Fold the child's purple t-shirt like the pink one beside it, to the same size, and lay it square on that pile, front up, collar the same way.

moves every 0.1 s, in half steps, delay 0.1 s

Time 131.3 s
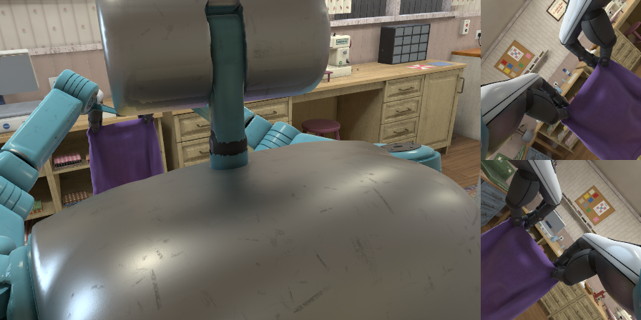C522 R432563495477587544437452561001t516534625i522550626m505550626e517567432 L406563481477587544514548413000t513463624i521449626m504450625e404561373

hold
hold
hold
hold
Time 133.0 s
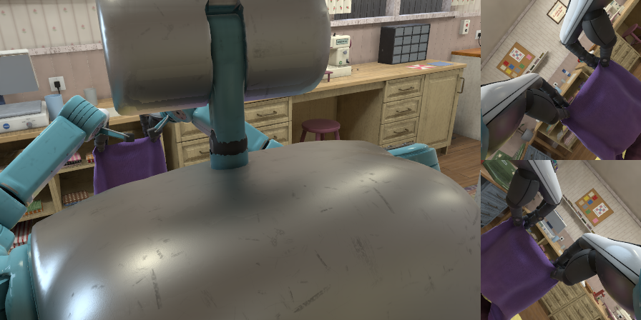C522 R439574484475585546438450560001t516534625i522550626m505550626e527583431 L412574469476585547513551415000t513463624i521449626m504450625e396574365

R516524469e525526496 L514524471503500502500
R516526469502500501500e523528492 L514524471503500502500
R514526471502500501500 L514526471
R514524471503500502500 L514526471502500501500
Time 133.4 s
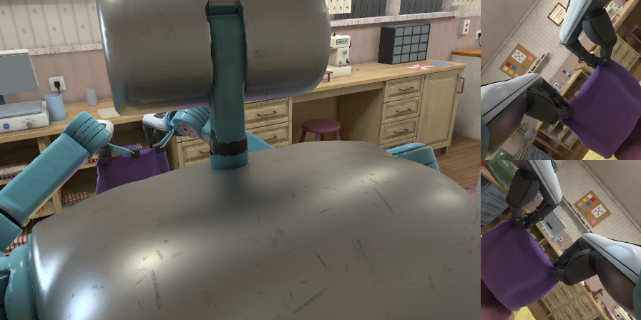C522 R442579477475584548438447558001t516534625i522550626m505550626e532589429 L415579463475584549513553416000t513463624i521449626m504450625e394580361

R516526472 L514526471503500502500
R515528474503500500500 L514526471504500501500
R513526472504500501500 L513526472504500501500
R513526472 L513528472503500502500e493518480
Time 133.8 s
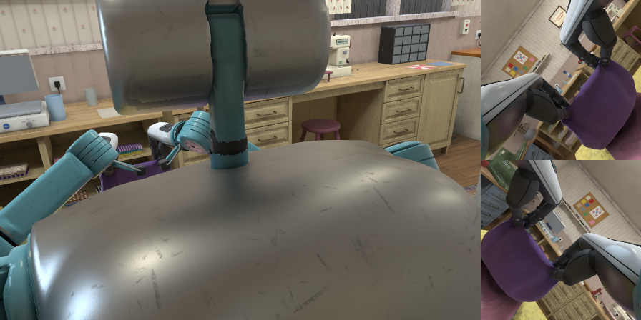C522 R445584471474582550439445557001t516534625i522550626m505550626e537595427 L418584457474582551512555417000t513463624i521449626m504450625e393586356

R512528474503500502500 L514528475
R512528474503500502500 L512526477503500502500
R511526478504500501500 L511524478
R510520483 L510522480502500501500
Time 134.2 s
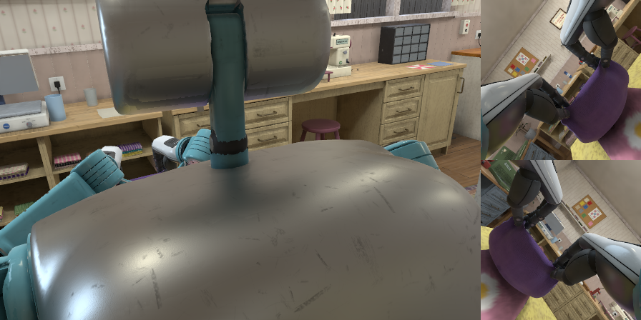C522 R448590466472581552440443556001t515534625i522550626m505550626e540599424 L421589452473581553511557419000t513463624i521449626m504450625e392589353

R507516488502500501500 L506518485502500501500
R504512491 L504510491
L501506496
R501502498
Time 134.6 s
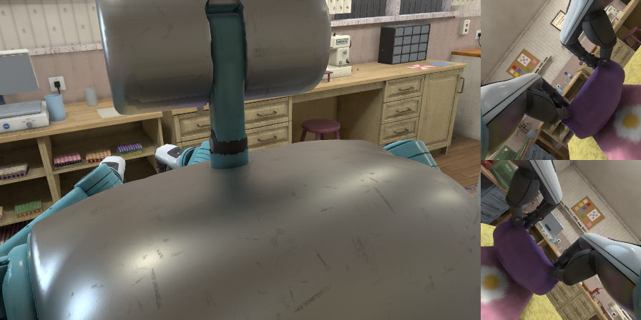C522 R449593463472580554440442555001t515534625i522550626m505550626e543602422 L423593449472580554511558419000t513463624i521449626m504450625e393592350

hold
hold
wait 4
Re506488512
Re516472525
